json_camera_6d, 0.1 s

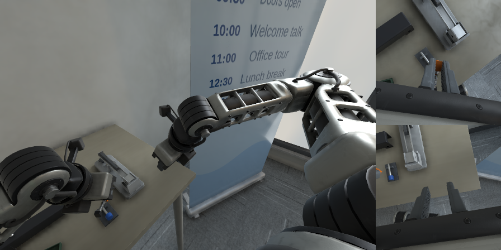R -61 107 425, -38 59 71, 62 -41 67, 32. L -218 181 384, -3 54 84, 100 -4 6, 12. Base. Camera 1208, 0 -85 -52
{"right": {"position": [-0.061, 0.107, 0.425], "rotation": [-0.690, -0.693, 0.210, 0.619, -0.414, 0.667], "gripper": 0.032}, "left": {"position": [-0.218, 0.181, 0.384], "rotation": [-0.060, -0.843, 0.535, 0.998, -0.035, 0.056], "gripper": 0.012}, "base": [0.000, 0.000, 0.000]}

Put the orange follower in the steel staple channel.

{"right": {"position": [-0.061, 0.107, 0.425], "rotation": [-0.690, -0.693, 0.211, 0.619, -0.414, 0.667], "gripper": 0.032}, "left": {"position": [-0.222, 0.162, 0.401], "rotation": [-0.207, -0.831, 0.516, 0.973, -0.122, 0.194], "gripper": 0.007}, "base": [0.000, 0.000, 0.000]}
